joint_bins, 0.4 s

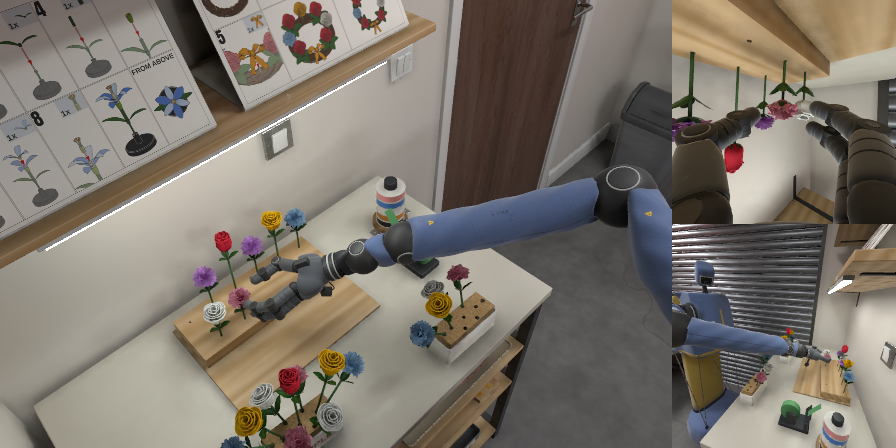R joints 97 25 -111 89 -3 1 9, 973 195 137, 42 83 -37, -88 47 5, 63, tips 0 -43 176, 15 43 178, -15 42 178. Torso joints 612. Base. Camera 175 380 1156, 62 -31 -72, -50 -86 -6

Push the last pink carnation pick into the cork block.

127 125 129 124 128 128 128 106 128 128 128 128 128 128 128 128 128 128 128 128 128
